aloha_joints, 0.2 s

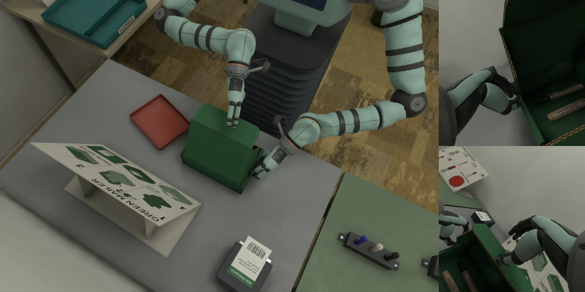R joints 53 29 -58 118 34 -95 94, 473 23 243, 38 15 -91, 86 30 41, 44, tips 13 12 105, 18 69 105, 3 67 105. L joints 30 44 -52 102 17 -44 98, 508 123 84, 23 -47 -85, -97 -7 -23, 9, tips 15 -32 101, 17 -52 103, 4 -56 104. Torso joints 299. Base. Camera 891 225 983, -39 -24 -89, -51 86 -1
[0.525, 0.769, -0.900, 1.778, 0.290, -0.769, 1.719, 0.11, 0.015, -0.032, 0.101, 0.017, -0.052, 0.103, 0.004, -0.056, 0.104, 0.930, 0.502, -1.017, 2.067, 0.586, -1.662, 1.638, 0.54, 0.013, 0.012, 0.105, 0.018, 0.069, 0.105, 0.003, 0.067, 0.105, 0.299, 0.000, 0.000, 0.000]

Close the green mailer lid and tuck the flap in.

[0.520, 0.767, -0.897, 1.779, 0.280, -0.768, 1.720, 0.41, 0.012, -0.013, 0.105, 0.018, -0.060, 0.106, 0.004, -0.060, 0.105, 0.904, 0.649, -0.970, 2.120, 0.612, -1.494, 1.561, 0.47, 0.013, 0.014, 0.105, 0.018, 0.065, 0.105, 0.003, 0.064, 0.105, 0.299, 0.000, 0.000, 0.000]
